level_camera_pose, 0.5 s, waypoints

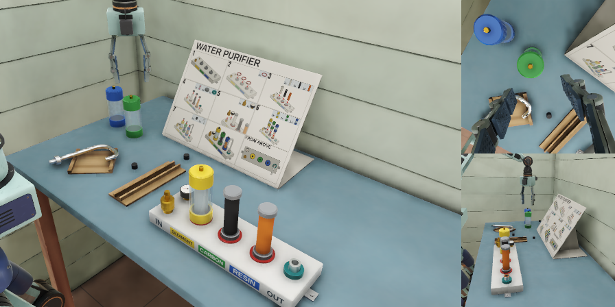R -269 422 1109, 1 100 0, 98 -1 21, 70. Base. Camera 1471, 2 52 85, 100 -4 0
R433605527501600500598499521070 B500500500

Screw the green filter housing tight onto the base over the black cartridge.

R430618533500600500593500536070
